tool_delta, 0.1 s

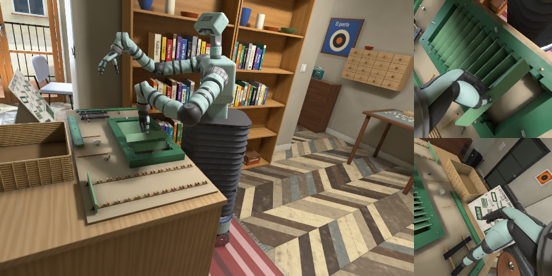R -509 300 1406, 0 100 0, -61 0 -79, 81, tips 13 -10 103, 18 89 104, 3 90 105. L -226 497 1091, 33 79 -52, 45 -62 -64, 1, tips 13 -32 104, 21 -46 106, 6 -46 105. Base. Camera 600, 5 40 91, 99 -13 0

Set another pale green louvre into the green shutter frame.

R500500500t500500500i500500500m500500500 L515484505497498508499t501487495i498507498m499507497 B500500500
